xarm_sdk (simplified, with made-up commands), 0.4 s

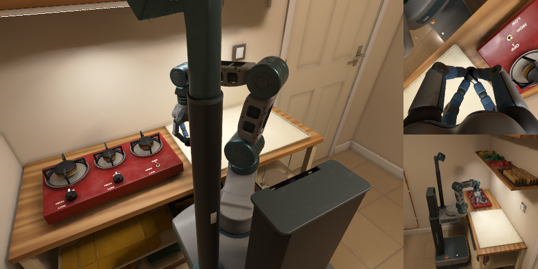R 387 15 159, 0 -1 -100, 99 11 0, 30, tips 0 -26 156, 20 0 158, 0 23 156, -15 0 158. Base. Camera -341 304 711, 74 -35 -57, -45 -89 -3
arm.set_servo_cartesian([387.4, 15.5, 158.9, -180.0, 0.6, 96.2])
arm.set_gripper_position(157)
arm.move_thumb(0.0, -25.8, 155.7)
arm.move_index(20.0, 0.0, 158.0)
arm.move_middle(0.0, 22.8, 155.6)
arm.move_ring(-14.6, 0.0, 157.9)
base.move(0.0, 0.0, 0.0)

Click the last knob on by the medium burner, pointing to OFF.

arm.set_servo_cartesian([390.4, 120.5, 161.4, -179.9, 0.0, 93.7])
arm.set_gripper_position(77)
arm.move_thumb(0.0, -5.6, 145.3)
arm.move_index(-17.8, 0.0, 132.0)
arm.move_middle(0.0, -6.8, 136.8)
arm.move_ring(21.4, 0.0, 131.2)
